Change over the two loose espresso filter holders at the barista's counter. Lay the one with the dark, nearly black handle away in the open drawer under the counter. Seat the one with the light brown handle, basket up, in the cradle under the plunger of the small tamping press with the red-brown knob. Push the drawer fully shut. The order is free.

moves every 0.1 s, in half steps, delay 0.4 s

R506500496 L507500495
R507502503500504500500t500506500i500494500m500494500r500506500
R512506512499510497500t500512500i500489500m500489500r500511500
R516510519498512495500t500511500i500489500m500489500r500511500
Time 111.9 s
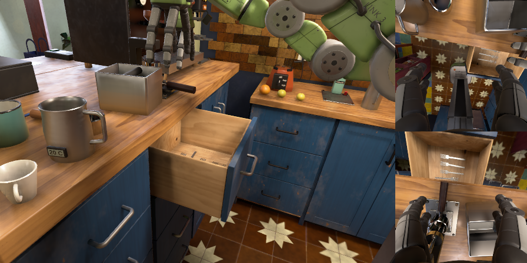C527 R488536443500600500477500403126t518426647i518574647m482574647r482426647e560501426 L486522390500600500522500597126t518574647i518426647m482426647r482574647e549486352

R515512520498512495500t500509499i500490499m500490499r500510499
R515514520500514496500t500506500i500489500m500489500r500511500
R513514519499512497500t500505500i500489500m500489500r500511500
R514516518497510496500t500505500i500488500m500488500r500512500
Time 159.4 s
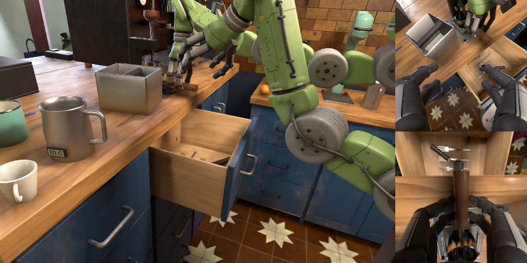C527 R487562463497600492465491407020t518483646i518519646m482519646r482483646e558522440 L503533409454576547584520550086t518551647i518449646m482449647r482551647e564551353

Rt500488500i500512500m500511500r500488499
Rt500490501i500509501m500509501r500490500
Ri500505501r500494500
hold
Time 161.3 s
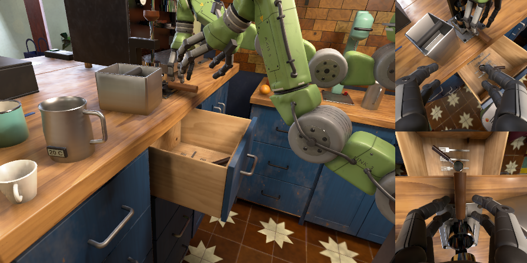C527 R489552462493600495466493406037t518474646i518527647m482526647r482473646e561518438 L503533409454576546584520550086t518551647i518449646m482449647r482551647e566549352

R556508471518500518500t500505500i500495500m500494500r500504500
R561516469518500518500t500505500i500494500m500494500r500505500
R568526470518500518500t500505500i500494500m500494500r500504500
R571534468518498518500t500505500i500494500m500494500r500504500
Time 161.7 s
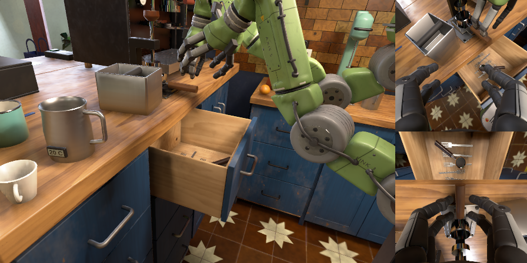C527 R498549458481598504467498406027t518479646i518522647m482520647r482478646e570525433 L503533409454576547584520550086t518551647i518449646m482449647r482551647e566549352

R576542466519498516500t500505500i500494500m500494500r500505500
R579550465520500514500t500505500i500494499m500494499
R584558465520500514500t500505500i500494499m500494499r500505500
R586562464521500512500t500505500i500495500m500495500r500505500
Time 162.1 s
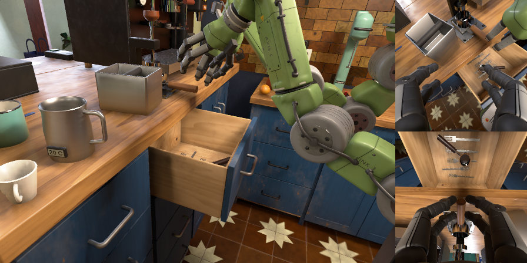C527 R511553453466593518467506406014t518485646i518515647m482513647r482483646e585544425 L503533409454576547584520550086t518551647i518449646m482449647r482551647e566549352

R589564463522500510500t500505500i500496500r500505500
R588566465520498510500i500496500r500505500
R587566466519498511500r500505500
R586570468520500510500i500497499m500497499r500502499
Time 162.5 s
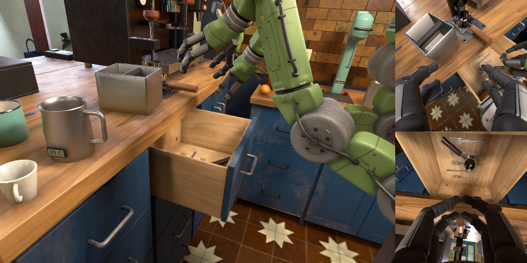C527 R530565445454583532466517408000t518493647i518508646m482506646r482489647e609571414 L504533409454576547584520550086t518551647i518449646m482449647r482551647e566549352

R584574469520500510500t500505498i500493497m500493497r500506497
R579578474520498510500
R569586482520498510500
R554594490521498512500
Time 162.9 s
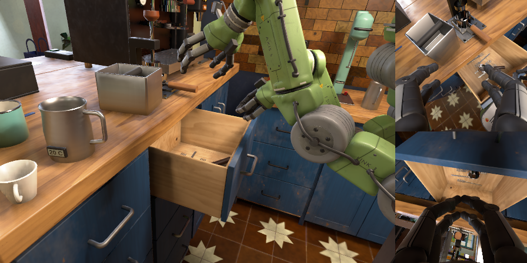C527 R546578439447573542465526410000t518494647i518507647m482505647r482492647e628586409 L503533408454576547584520550086t518551647i518449646m482449647r482551647e566549352

R534598499520496514500
R513594504518498513500
R489568510512500508500i500494497m500495497r500505498
R467532513505498504500
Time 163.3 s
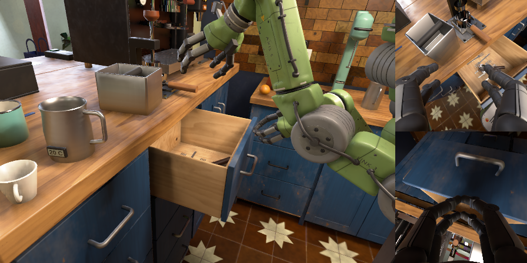C527 R562595435441561552463537414000t518495647i518507647m482504647r482492647e660596412 L504533408454576547584520550086t518551647i518449646m482449647r482551647e565549352

R460508514t500504498
R460500514500500500500r500504498
R449498518i500495498
R432498525t500503498m500496498
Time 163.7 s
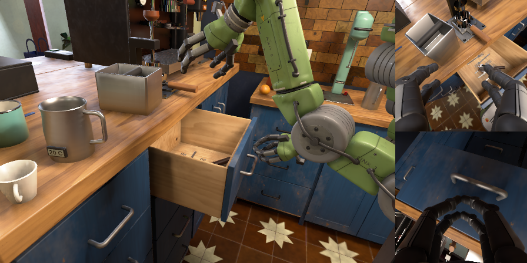C527 R562612437435550557462543418000t518495647i518507647m482504647r482492647e676594419 L504533409454576546584520550086t518551647i518449646m482449647r482551647e565549352

R418496532
R413496534
R413498534
R414498532r500504498
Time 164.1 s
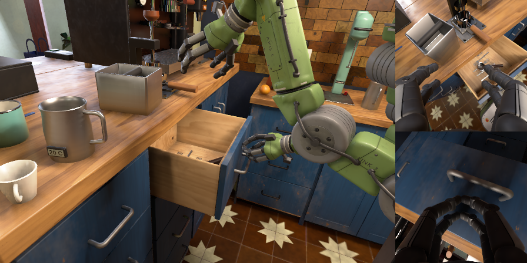C527 R549613442435550557462543418000t518495647i518507647m482504646r482492646e664601410 L504533408454576547584520550086t518551647i518449646m482449647r482551647e565549352

R416498531
R422496529m500497499
R424496530i500496498
R424496528
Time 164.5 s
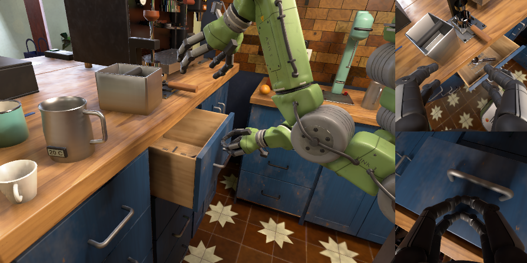C527 R532613448435550557462543418000t518494646i518507647m482504646r482492646e649605408 L503533408454576547584520550086t518551647i518449646m482449647r482551647e565549352

R431498524r500504499
R440498522t500503499
R451498519
R459498516t500502498
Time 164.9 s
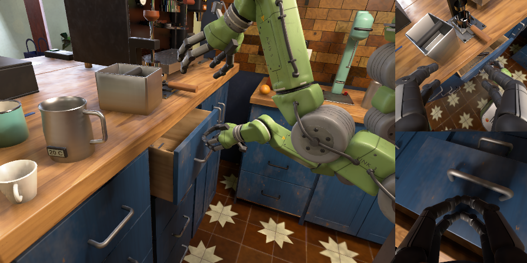C527 R514613455435550557462543418000t518494646i518507647m482504646r482491646e630605409 L504533408454576547584520550086t518551647i518449646m482449647r482551647e566549352

R465498512r500504498
R472498509r500503498
R485498504
R496500500m500498499
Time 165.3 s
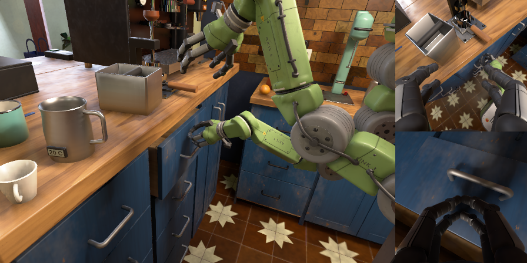C527 R501613460435550557462543418000t518494647i518507647m482504646r482491646e616604412 L503533408454576547584520550086t518551647i518449646m482449647r482551647e566549352

hold
hold
hold
hold
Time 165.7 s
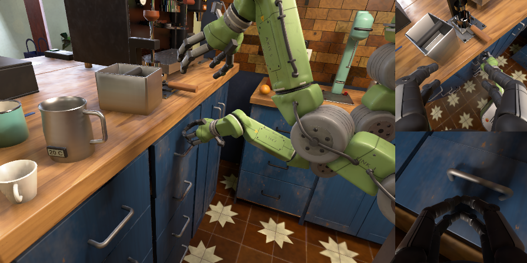C527 R496613462435550557462543418000t518494646i518507646m482504645r482491646e610602413 L503533409454576547584520550086t518551647i518449646m482449647r482551647e566549352

R500498500
R497500501
hold
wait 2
R499500502
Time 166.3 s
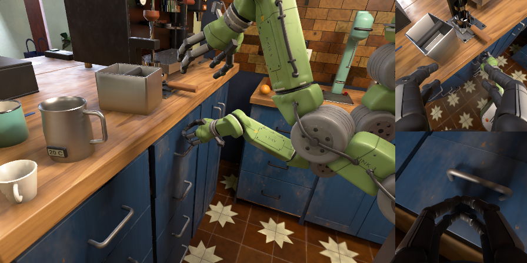C527 R496613462435550557462543418000t518494646i518507646m482504645r482491646e610602413 L504533408454576547584520550086t518551647i518449646m482449647r482551647e566549352

R496500503
R495498502
R493498501
R492498503
R492498503
R489498504
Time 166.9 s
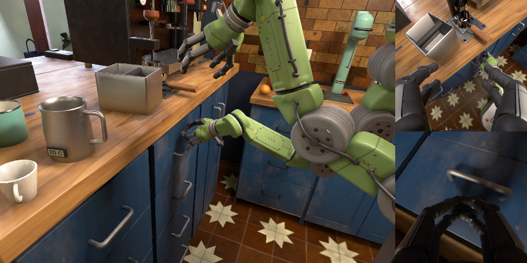C527 R495613462435550557462543418000t518494646i518507646m482504645r482491646e610602413 L504533408454576547584520550086t518551647i518449646m482449647r482551647e566549352

R488498506
R500500500
hold
L500500500
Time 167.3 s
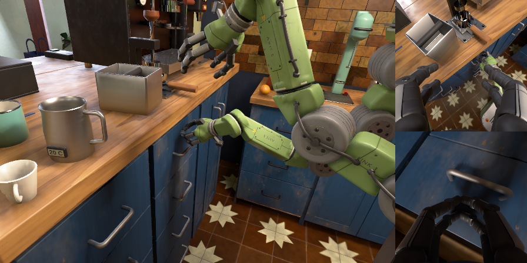C527 R495613463435550557462543418000t518494646i518507646m482503645r482491645e609602413 L504533408454576547584520550086t518551647i518449646m482449647r482551647e566549352

hold
Rr500503499
hold
R504496497i500497498
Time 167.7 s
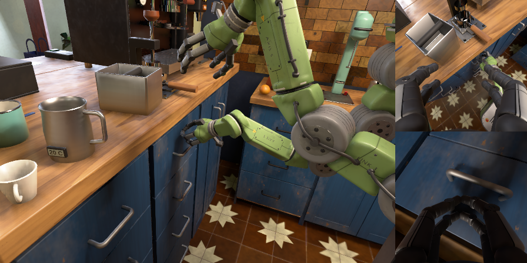C527 R495613463435550557462543418000t518494646i518507646m482503645r482491645e609602413 L503533408454576547584520550086t518551647i518449646m482449647r482551647e565549352

R521494488
R540494477t500501499i500498499m500500499r500502499
R557494465t500489502i500511502m500513502r500490502
R560492462t500471502i500529502m500531502r500473502
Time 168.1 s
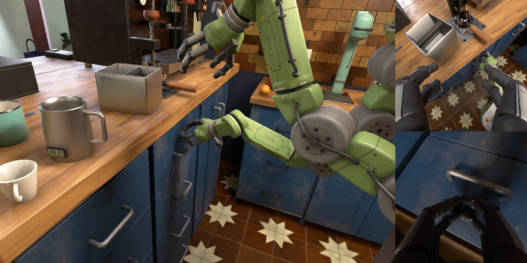C527 R495613463435550557462543418000t518494646i518507646m482503645r482491645e609602413 L504533408454576547584520550086t518551647i518449646m482449647r482551647e566549352

R550494471t500466501i500537501m500539501r500466501
R531496482t500474499i500528499
R512498493m500515499
Ri500505499
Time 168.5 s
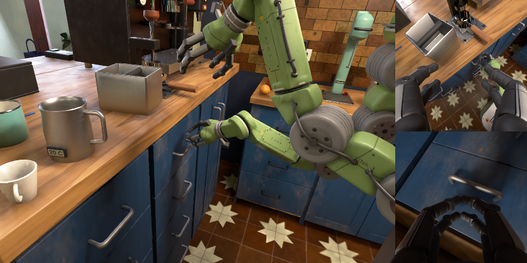C527 R502612458435550557462543418001t518491646i518508646m482507645r482489646e616604411 L503533409454576547584520550086t518551647i518449646m482449647r482551647e566549352

R501498498t500499500r500499500
hold
Rt500501500i500499500
Rm500499500
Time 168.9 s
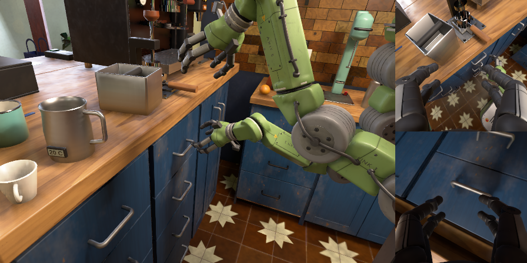C527 R510611454435550557462543418070t518457647i518543647m482543647r482457647e623605410 L504533408454576547584520550086t518551647i518449646m482449647r482551647e566549352

Rr500501500
R501496498
hold
hold
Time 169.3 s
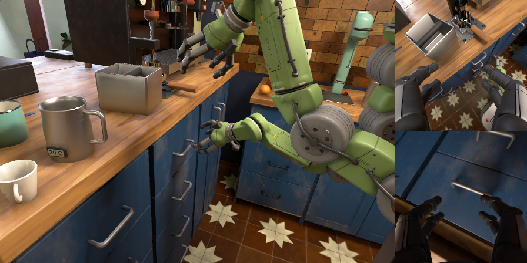C527 R510611454435550557462543418072t518456647i518544647m482544647r482456647e623605410 L503533409454576547584520550086t518551647i518449646m482449647r482551647e566549352

hold
hold
hold
hold
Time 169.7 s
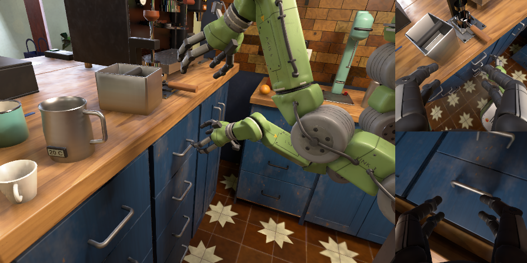C527 R510611454435550557462543418071t518456647i518544647m482543647r482457647e623605410 L503533409454576547584520550086t518551647i518449646m482449647r482551647e566549352

hold
hold
hold
hold
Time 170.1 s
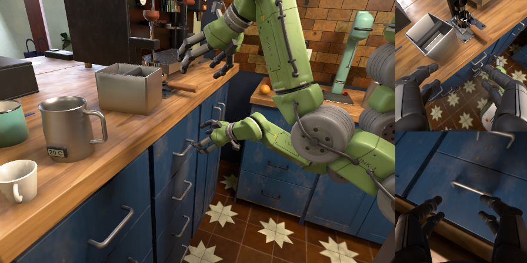C527 R510611454435550557462543418071t518456647i518544647m482543647r482457647e623605410 L504533409454576547584520550086t518551647i518449646m482449647r482551647e566549352

hold
hold
hold
hold
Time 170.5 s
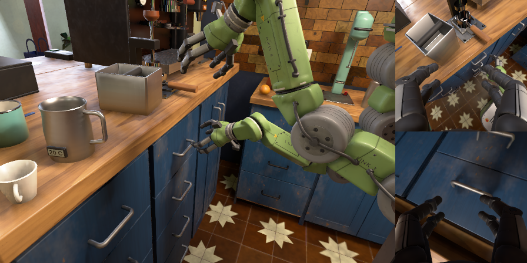C527 R510611454435550557462543418071t518456647i518544647m482543647r482457647e623605410 L504533409454576547584520550086t518551647i518449646m482449647r482551647e566549352

done
